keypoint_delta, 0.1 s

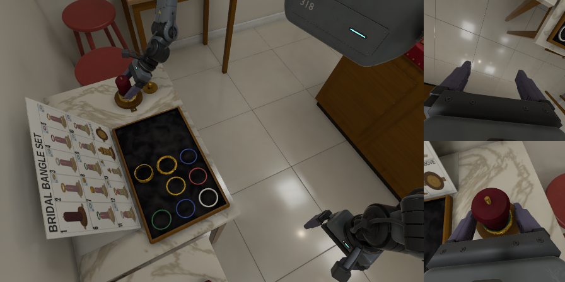R -312 765 666, -68 67 -31, -41 0 91, 78. L 302 601 68, -5 100 1, -59 -3 81, 94. Base. Camera 829, 4 87 49, 100 -5 0

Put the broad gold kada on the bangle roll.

R508494504500500500500500500 L500500500 B500500500
